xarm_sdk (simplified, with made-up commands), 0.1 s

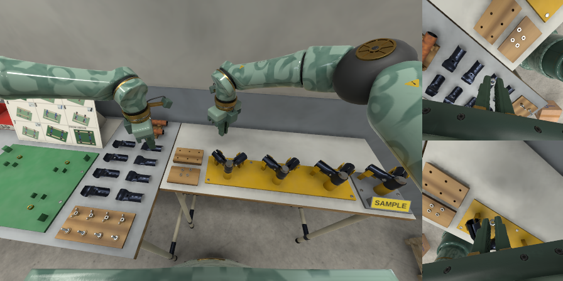R 540 -44 143, -1 0 -100, 64 -77 -1, 9. L 463 200 165, 0 0 -100, -94 -35 0, 9. Base. Head 0 50. Camera 126 2 585, 64 0 -77, 0 -100 0
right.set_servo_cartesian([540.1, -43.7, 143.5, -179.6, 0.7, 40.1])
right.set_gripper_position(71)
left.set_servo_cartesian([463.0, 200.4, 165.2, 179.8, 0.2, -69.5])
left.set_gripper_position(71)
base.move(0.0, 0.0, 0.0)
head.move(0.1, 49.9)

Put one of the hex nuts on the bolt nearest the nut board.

right.set_servo_cartesian([537.9, -44.6, 144.8, -179.6, 0.5, 40.1])
right.set_gripper_position(0)
left.set_servo_cartesian([460.6, 199.4, 166.6, 180.0, 0.2, -69.5])
left.set_gripper_position(4)
base.move(-30.9, -2.1, -3.2)
